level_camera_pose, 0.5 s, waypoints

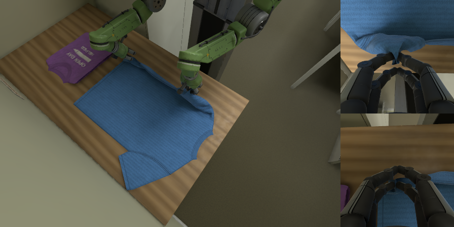R -218 770 725, 36 81 46, 78 0 -62, 0, tips 18 -3 147, 18 6 148, -18 4 145, -18 -12 145. L 115 709 463, 17 96 21, -78 0 63, 0, tips 18 4 147, 18 -11 146, -18 -5 148, -18 5 147. Base. Camera 1576, 1 91 41, 100 -1 0
R446693431536581546578500438000t500500500i500500500m500500500r500500500 L529677366517596521422500563000t500500500i500500500m500500500r500500500 B500500500

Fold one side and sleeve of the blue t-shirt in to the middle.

R443693429540576551578500438000t500531478i500454463m500461470r500540473 L523678359523594526426500567000t500484491i500521490m500524486r500477487
